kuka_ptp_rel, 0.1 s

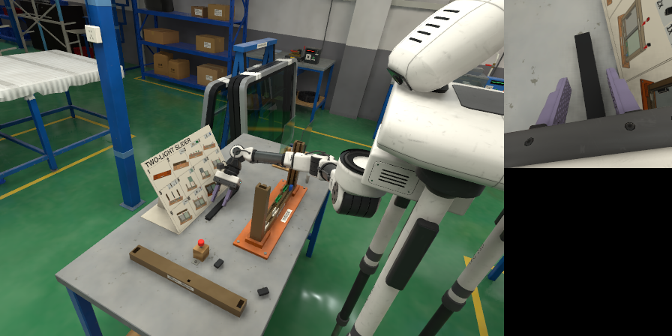R joints 71 71 -93 77 -62 80 -90, 741 -133 38, -1 71 -70, 100 1 0, 46. Torso joints 688. Base. Camera 249 678 804, 34 -78 -53, -89 -45 9

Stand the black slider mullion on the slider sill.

PTP_REL {A1 -0.07, A2 -0.52, A3 -0.30, A4 -0.42, A5 -0.54, A6 -0.51, A7 -0.71}
